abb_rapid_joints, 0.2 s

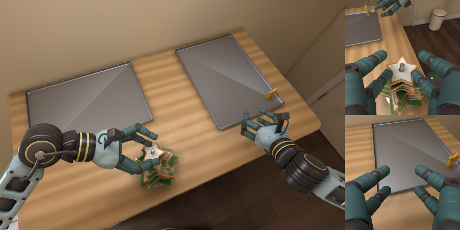R joints 94 48 -87 118 -138 62 -23, 593 -97 133, 84 22 -50, 26 -97 0, 35, tips 19 -26 131, 19 26 131, -19 27 131, -19 -27 131. L joints 72 82 -50 112 -41 69 -138, 432 203 204, 18 -84 -51, -98 -21 0, 44, tips 19 30 131, 19 -30 131, -19 -25 135, -19 22 134. Torso joints 577. Base. Camera 302 151 668, 45 1 -89, 9 -100 4
T_ROB_R: MoveAbsJ [94.0,48.2,-87.3,117.6,-138.4,62.0,-22.6], vmax, fine, tool0;
T_ROB_R: g_MoveTo 35.3;
T_ROB_R: Set_thumb [18.6,-25.7,131.0];
T_ROB_R: Set_index [18.6,25.8,131.5];
T_ROB_R: Set_middle [-18.6,26.9,131.5];
T_ROB_R: Set_ring [-18.6,-26.9,131.3];
T_ROB_L: MoveAbsJ [71.8,82.4,-50.1,112.2,-40.7,69.0,-137.6], vmax, fine, tool0;
T_ROB_L: g_MoveTo 44.4;
T_ROB_L: Set_thumb [18.6,30.4,131.1];
T_ROB_L: Set_index [18.6,-30.2,131.0];
T_ROB_L: Set_middle [-18.6,-24.5,135.0];
T_ROB_L: Set_ring [-18.6,22.4,134.3];
Set_torso [577.1];
Set_base [0.0,0.0,0.0];

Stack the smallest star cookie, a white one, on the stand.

T_ROB_R: g_MoveTo 35.4;
T_ROB_R: Set_thumb [18.6,-25.8,131.8];
T_ROB_R: Set_index [18.6,25.6,131.5];
T_ROB_R: Set_middle [-18.6,27.0,131.4];
T_ROB_R: Set_ring [-18.6,-27.6,131.7];
T_ROB_L: g_MoveTo 44.6;
T_ROB_L: Set_thumb [18.6,29.9,131.1];
T_ROB_L: Set_index [18.6,-30.5,131.0];
T_ROB_L: Set_middle [-18.6,-37.3,135.0];
T_ROB_L: Set_ring [-18.6,34.8,134.3];
